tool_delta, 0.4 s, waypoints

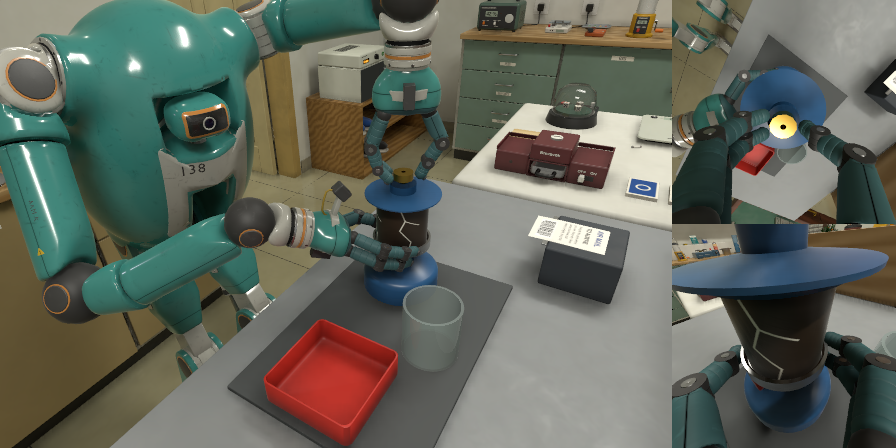R 75 398 590, 91 33 24, 25 2 -97, 82, tips 0 -51 146, 12 50 146, -12 46 146. L 86 278 592, 0 100 0, 100 0 -4, 31, tips 0 25 145, 12 -23 147, -12 -24 147. Base. Camera 500, -3 53 85, 100 5 0

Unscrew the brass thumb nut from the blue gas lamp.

R500500500500500499485t500515499i500484499m500490499 L499499500500499598501t500501500i500500500m500500500 B500500500
